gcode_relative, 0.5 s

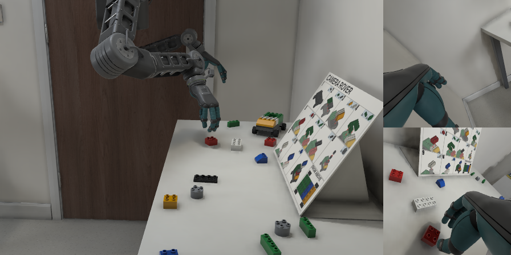R 294 -325 66, 0 0 -100, 41 -91 0, 31, tips 15 24 124, 24 69 125, 6 70 126, -10 41 66. L 361 232 121, 1 0 -100, -100 0 -1, 96, tips 15 12 123, 21 -106 124, 4 -106 125, -13 -107 122. Base. Camera 158 -1616 449, 6 96 -29, 100 -6 1

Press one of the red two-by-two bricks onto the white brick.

T1 G91 G1 X8.9 Y1.8 Z-37.1 A-0.1 B0.4 C-0.4 S48.3
T1 M100 (thumb) 0.0 -6.0 0.0
T1 M100 (index) 0.0 6.0 0.0
T1 M100 (middle) 0.0 6.1 -0.1
